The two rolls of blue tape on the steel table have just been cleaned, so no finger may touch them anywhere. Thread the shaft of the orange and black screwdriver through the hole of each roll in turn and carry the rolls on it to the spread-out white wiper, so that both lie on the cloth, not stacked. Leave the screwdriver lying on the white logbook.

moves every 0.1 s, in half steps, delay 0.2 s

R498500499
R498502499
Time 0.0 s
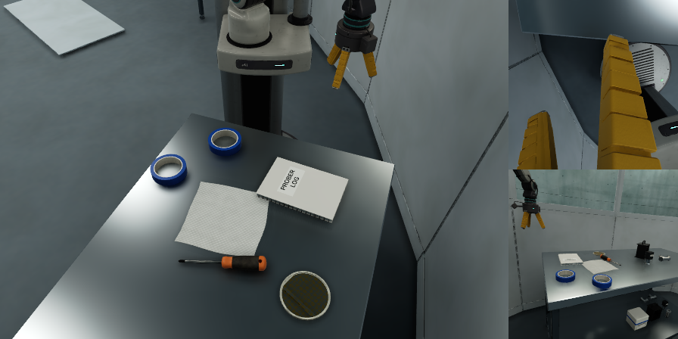C547 R561645470500600500400500503101e525548513

R498512499e500512500
R497526501e500526500
R497538501e500538500
R498546499e501544498
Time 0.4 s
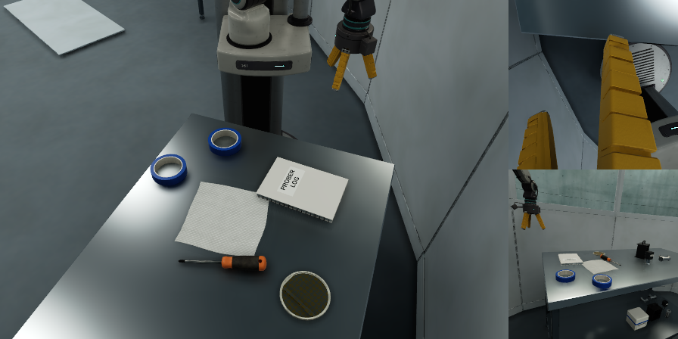C547 R561647469500600500400500503101e525549513

R498552499e502546497
R498548499e501544498
R497542501e500542500
R497540501e500542500
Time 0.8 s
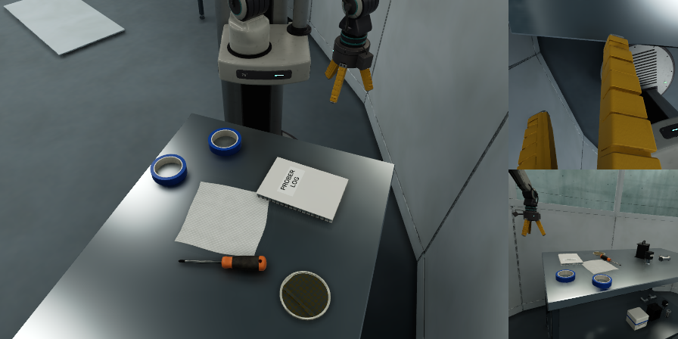C547 R561657469500600500400500503101e525558512

R497540501e500542500
R498540499e500542500
R498540499e500542500
R500540500e500542500
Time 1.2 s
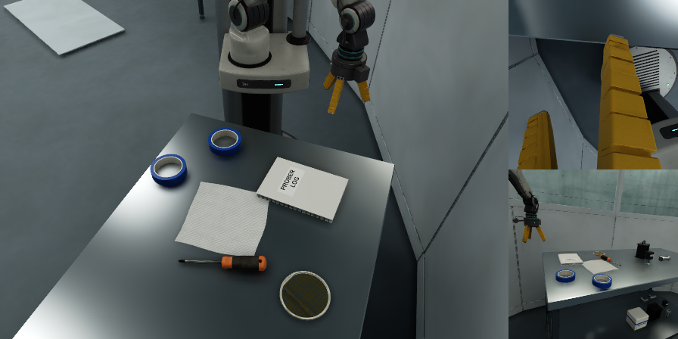C547 R561666469500600500400500503101e525567512

R500540500e500542500
R498540499e500542500
R497542501e500542500
R497542501e500542500
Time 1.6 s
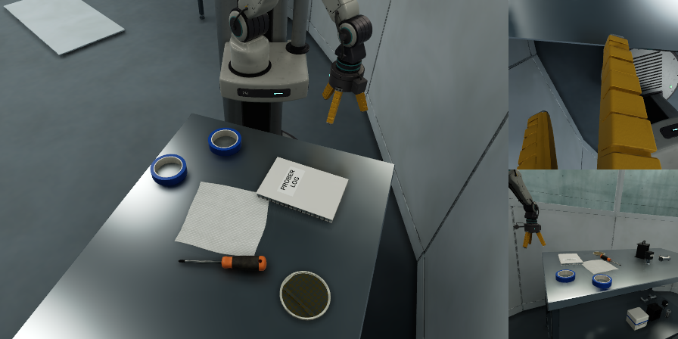C547 R561675469500600500400500503101e526576512

R498538499e499540502
R498528499e498538503
R498516499e497526505
hold
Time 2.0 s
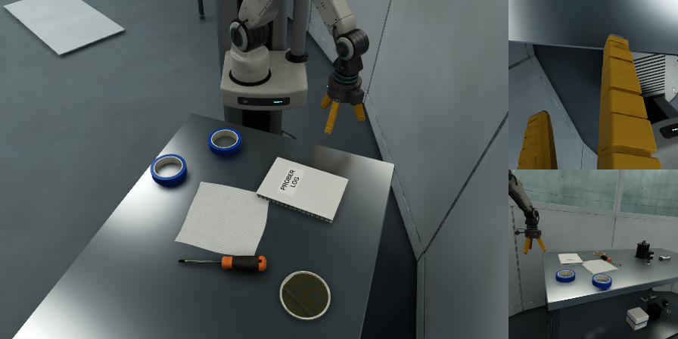C547 R561684469500600500400500503101e525585512

hold
hold
hold
hold
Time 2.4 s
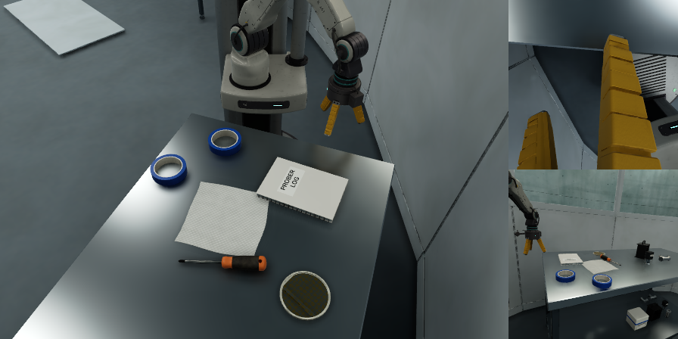C547 R561685469500600500400500503101e525588513

R495498478495492497500
R492494450488482492500
R488488416480470490500
R485484395474462488500
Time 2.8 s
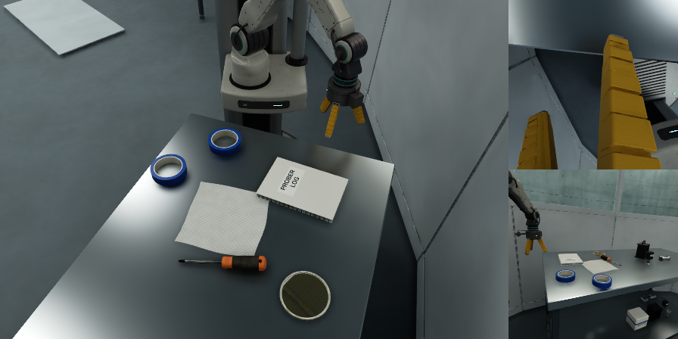C547 R560685466502600498400502499101e525588512

R480482389471462490500
R475484395470464495500
R475486407472468499500
R474488416474474500500
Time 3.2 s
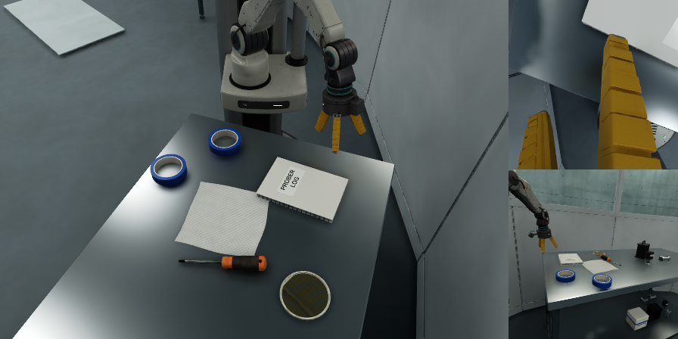C547 R557681445511598481404506472101e521590507

R466488409470472502500
R459486399468470505500
R458488408471474507500
R460492422476478508500
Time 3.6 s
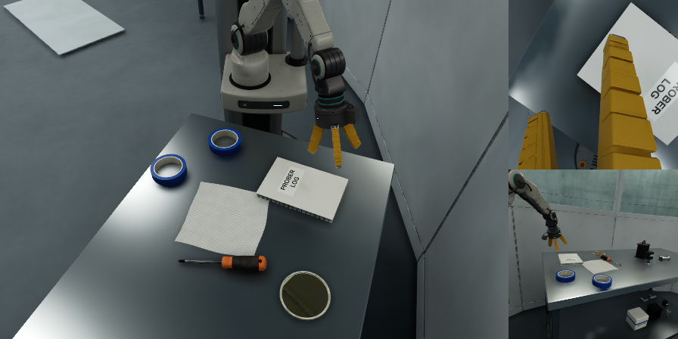C547 R552679426516592464413496451101e518592502

R454490417472478510500
R446488407469476515500
R444490411470478516500
R445490419473482516500
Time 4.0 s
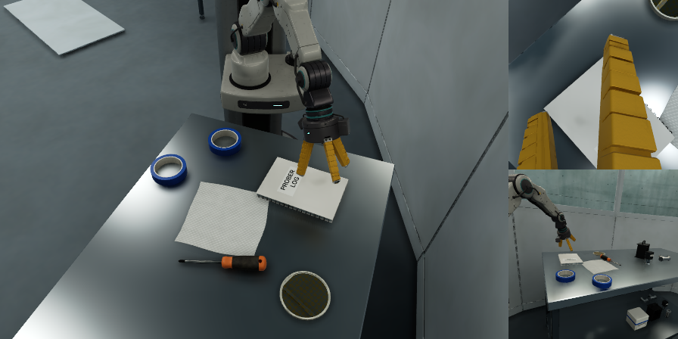C547 R543676407517584449423479439101e514596496

R444490425475482517500
R439490425472482520500
R432490417472482525500
R426488416471484526500
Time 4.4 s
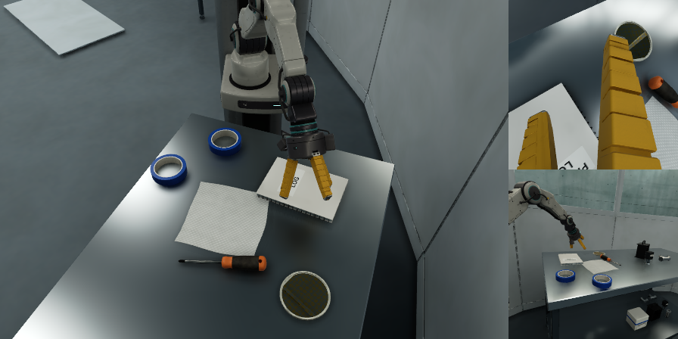C547 R532674390515575436437457435101e510601489

R431490426475488524500
R440492439479490522500
R433490437479490525500
R418488427476490530500
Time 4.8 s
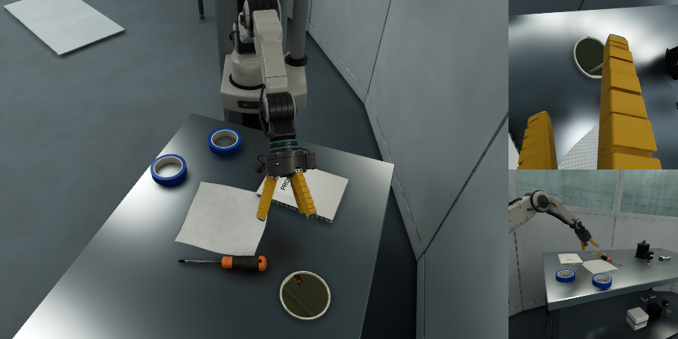C547 R519673373510564424454435439101e505609482

R408488421474490533500
R407490423474490536500
R417490434479492532500
R430492447482496527500
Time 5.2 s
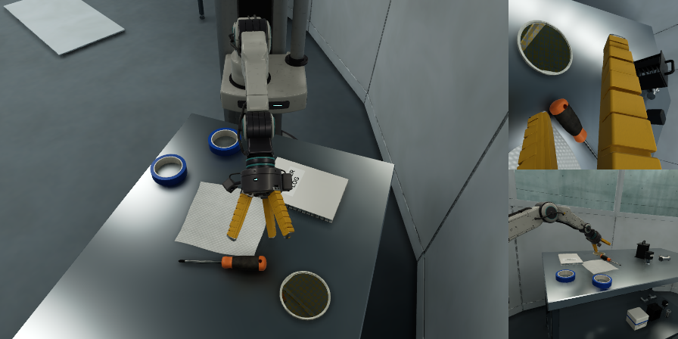C547 R502670357503552415475418449101e498620474

R439492455485496523500
R452506464488498518500
R467520474492500512500
R484520487
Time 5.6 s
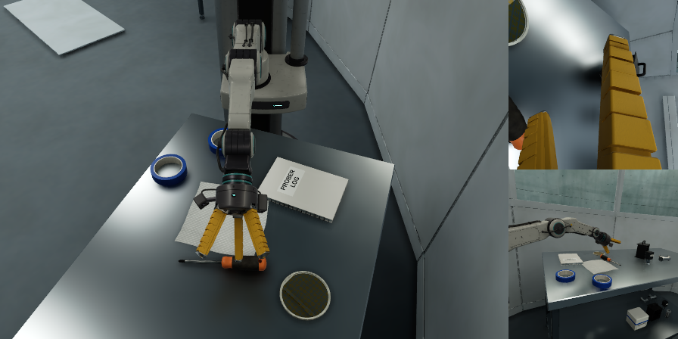C547 R488669346497542409495409458101e492636468

hold
R497496501497500501500
R497498501
hold
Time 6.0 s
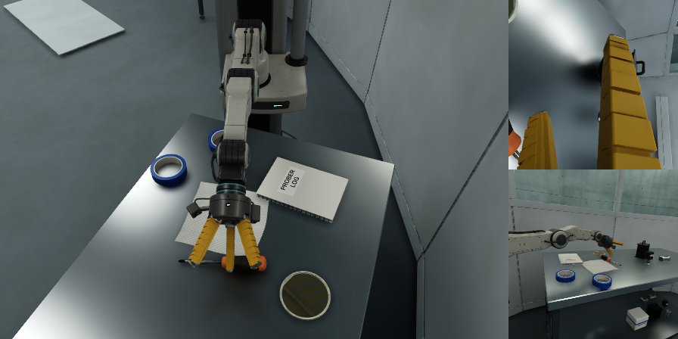C547 R485672343496540408498408461101e491649466

R499510502
R499524502503500499500
R501534503504500501500
R501538503504500501500
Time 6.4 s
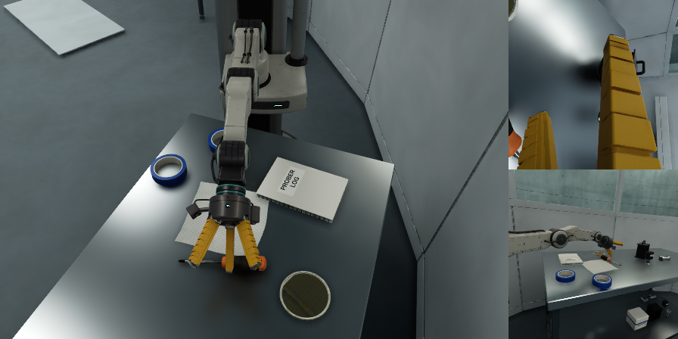C547 R485674343496539408498408461101e491649466

R501534510510500499500
R500528519517500499500
R500522526523500498500
R500520529523500498500
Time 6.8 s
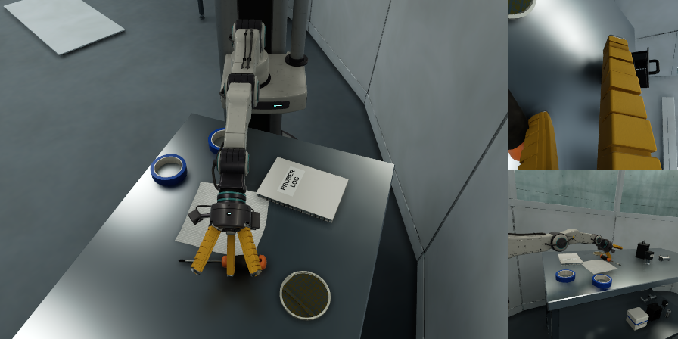C547 R485681344496545411498410456101e491653465

R500518529523500498500
R500518529522500500500
R500514519514500500500
R499508509507500500500
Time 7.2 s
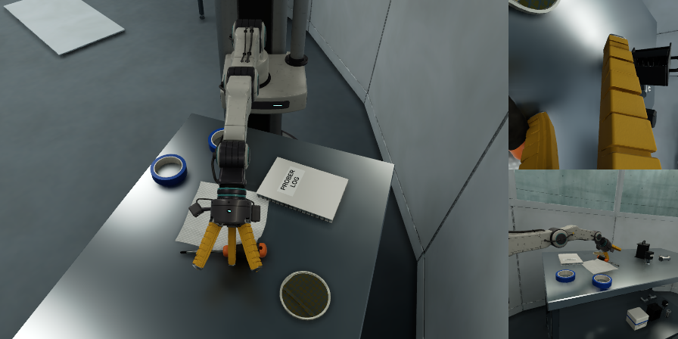C547 R486683350496558418497418442101e491648466

hold
R499506502
R499504502500500500460
R498492499497500501460
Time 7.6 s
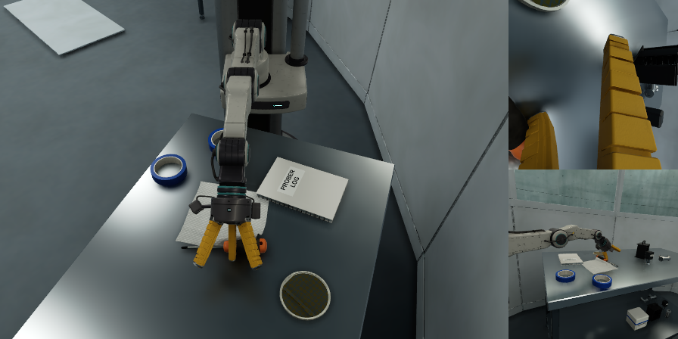C547 R486684351496562421497421439101e491649466

R498474496496500499460
R499450502497500501460
R503442514503500499463
R516462534516498498500
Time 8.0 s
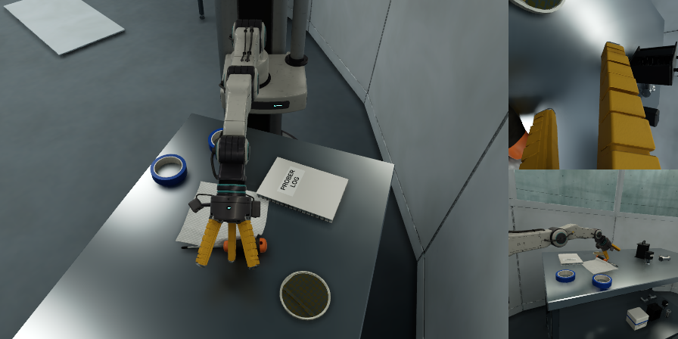C547 R486681351496560420497420440088e491647466

R533498552530496498500
R540522560535496497500
R538530558535498497500
R533530552531498496500
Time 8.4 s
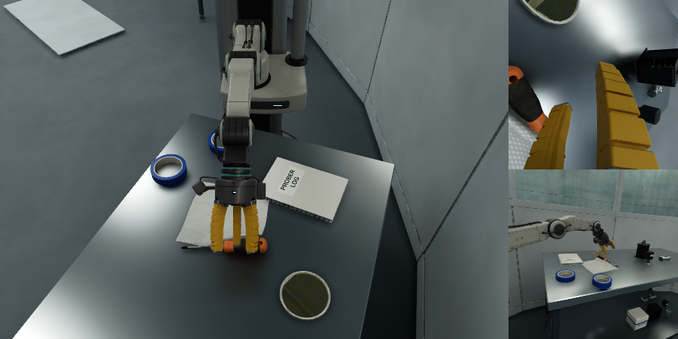C547 R490676359498571430498430429056e492637468

R528526542525498498500
R519514526516498498500
R507506512
hold
